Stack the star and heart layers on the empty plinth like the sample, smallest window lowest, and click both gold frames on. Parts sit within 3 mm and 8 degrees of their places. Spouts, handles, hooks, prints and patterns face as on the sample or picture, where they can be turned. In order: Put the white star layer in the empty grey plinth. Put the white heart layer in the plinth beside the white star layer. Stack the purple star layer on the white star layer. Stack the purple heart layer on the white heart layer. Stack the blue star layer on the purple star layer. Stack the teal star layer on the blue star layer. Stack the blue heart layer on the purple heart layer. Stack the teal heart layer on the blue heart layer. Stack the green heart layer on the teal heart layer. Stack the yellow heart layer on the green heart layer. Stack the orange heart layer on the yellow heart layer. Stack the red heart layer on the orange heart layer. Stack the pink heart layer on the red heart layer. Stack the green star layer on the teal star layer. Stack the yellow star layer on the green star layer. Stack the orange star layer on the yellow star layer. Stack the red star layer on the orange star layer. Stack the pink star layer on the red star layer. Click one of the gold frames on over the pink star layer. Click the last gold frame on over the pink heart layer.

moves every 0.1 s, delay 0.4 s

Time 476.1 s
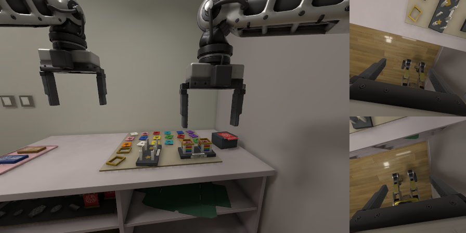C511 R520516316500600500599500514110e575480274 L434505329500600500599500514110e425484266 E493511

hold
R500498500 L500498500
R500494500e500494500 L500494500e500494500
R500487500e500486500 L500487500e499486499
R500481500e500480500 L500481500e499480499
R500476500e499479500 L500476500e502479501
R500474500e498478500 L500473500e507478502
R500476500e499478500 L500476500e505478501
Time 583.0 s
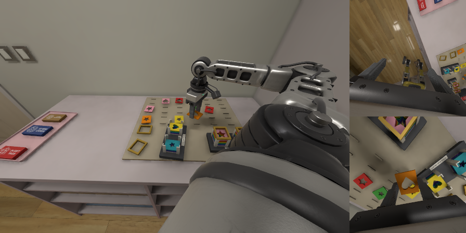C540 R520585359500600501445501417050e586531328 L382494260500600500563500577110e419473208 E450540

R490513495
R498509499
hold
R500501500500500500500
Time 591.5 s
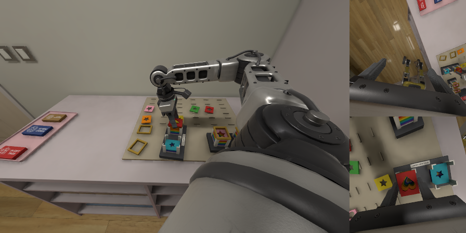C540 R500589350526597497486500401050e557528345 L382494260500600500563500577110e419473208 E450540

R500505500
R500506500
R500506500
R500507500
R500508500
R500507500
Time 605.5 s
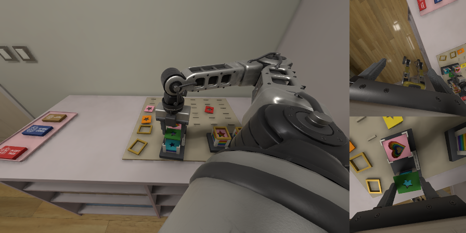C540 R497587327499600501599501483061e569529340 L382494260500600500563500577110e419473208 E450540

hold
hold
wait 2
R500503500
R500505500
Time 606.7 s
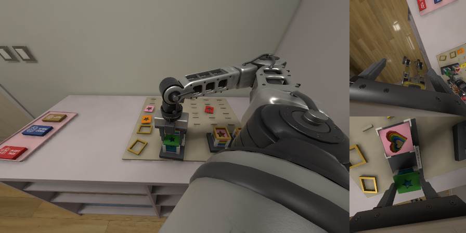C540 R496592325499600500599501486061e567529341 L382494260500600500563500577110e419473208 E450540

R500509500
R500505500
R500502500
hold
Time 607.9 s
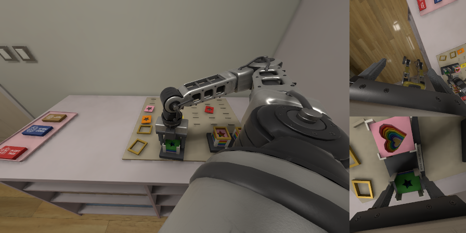C540 R497599325499600500599501486076e566531342 L382494260500600500563500577110e419473208 E450540

R500469503
R503465516500498500500
R506471532500497500489
R508483545500496499500
R509494552500496499500
R510500555500496500500
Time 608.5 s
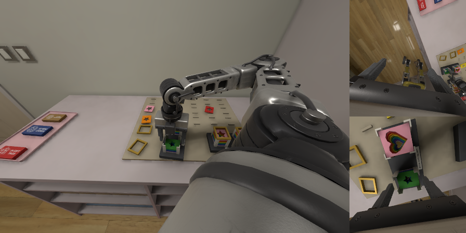C540 R497590326499600500599501487076e567530341 L382494260500600500563500577110e419473208 E450540

R511501556500495500500
R511502556500495499500
R509505554500496499500
R507520543501496500500
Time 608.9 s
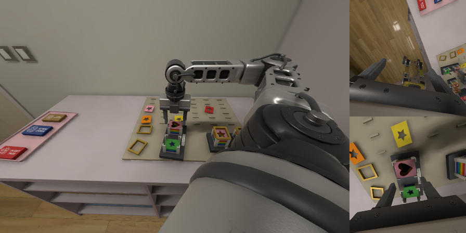C540 R500584346500600500600500492065e572529339 L382494260500600500563500577110e419473208 E450540

R505535530501497500500
R503538515
R500532505501499500500e495502504
R500519500e497500502
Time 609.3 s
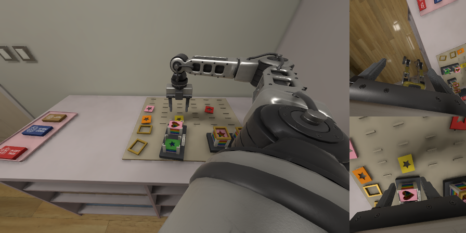C540 R504586369500600499600500499065e570529340 L382494260500600500563500577110e419473208 E450540

R500507500e500499502
hold
R499500500
hold
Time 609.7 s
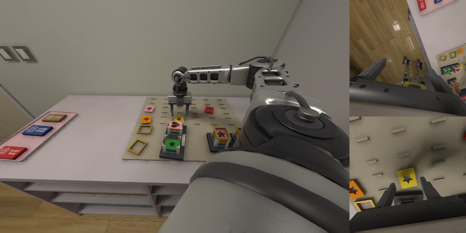C540 R505600375500600499600500501065e567531341 L382494260500600500563500577110e419473208 E450540

hold
R500506499
R499512499
R499514500
R499512500
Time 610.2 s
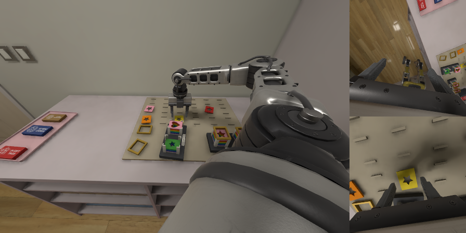C540 R505601375500600500600500501065e567531341 L382494260500600500563500577110e419473208 E450540

R500508500
hold
hold
R501500499500500500481
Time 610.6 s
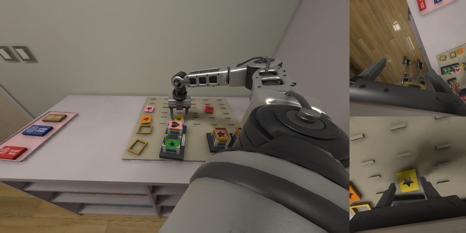C540 R504605374500600500600500501065e566531342 L382494260500600500563500577110e419473208 E450540

hold
R500500500
hold
hold
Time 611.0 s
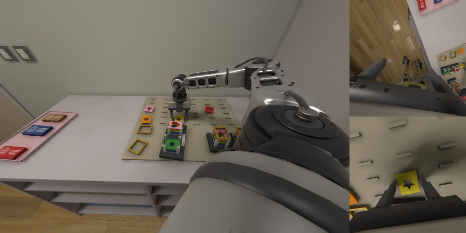C540 R504607374500600500600500501065e566532342 L382494260500600500563500577110e419473208 E450540

hold
R500484500
R500467500
R500453498
R499450493500504500500
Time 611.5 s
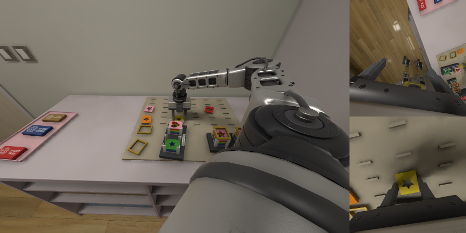C540 R504607374500600500600500501050e566532342 L382494260500600500563500577110e419473208 E450540

R495462478500520500500
R493479462499537500500
R492492453499547499500
R491498452500550500500
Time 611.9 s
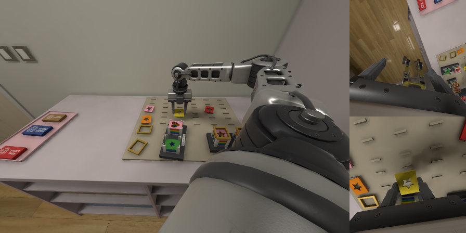C540 R504592374500600500600500501050e568530341 L382494260500600500563500577110e419473208 E450540

R491501453500551500500
R491501453499551500500
R492501453499550500500
R492501454500549500500
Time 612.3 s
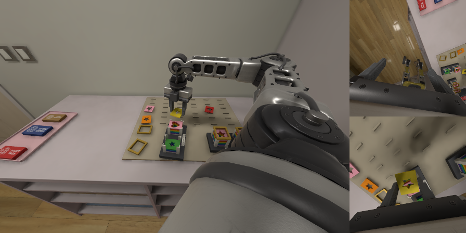C540 R502584358500600500586500449050e571529339 L382494260500600500563500577110e419473208 E450540

R492504459500545500500e490496506 Le500500500
R494512468499534500500
R496515479499522500500
R498513489
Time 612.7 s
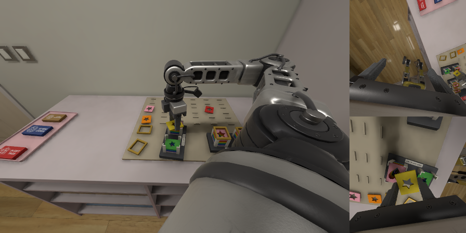C540 R498584338500600500530500405050e571529339 L382494260500600500563500577110e419473208 E450540

R499507497500503501500
hold
hold
hold
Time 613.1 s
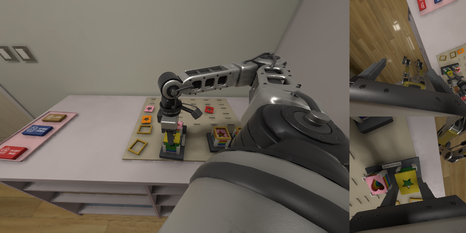C540 R496589326501600500487500401050e566529341 L382494260500600500563500577110e419473208 E450540

R500503501
R500505501500501500500
R500506500
R500507500
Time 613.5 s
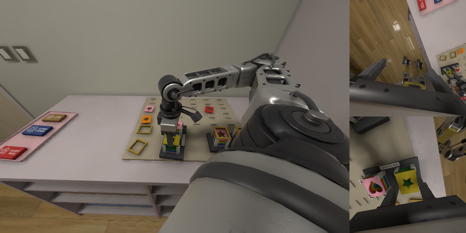C540 R496590325500600500486500401050e566529342 L382494260500600500563500577110e419473208 E450540

R500512500
R500518500
R500514500
R500507500
